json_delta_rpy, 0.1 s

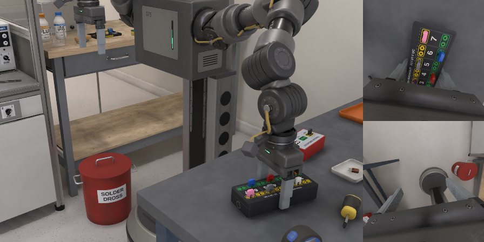R 449 83 238, 1 1 -100, 0 -100 -1, 110. L 380 742 21, 0 0 -100, -28 -96 0, 70. Camera 1002 1187 505, -58 -71 -39, -77 63 0

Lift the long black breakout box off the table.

{"right": {"position": {"x": -0.4, "y": 2.9, "z": -3.3}, "rotation": {"roll": 2.1, "pitch": -1.4, "yaw": -0.6}, "grip": 0.66}, "left": {"position": {"x": 2.4, "y": -5.8, "z": 12.4}, "grip": 0.54}}
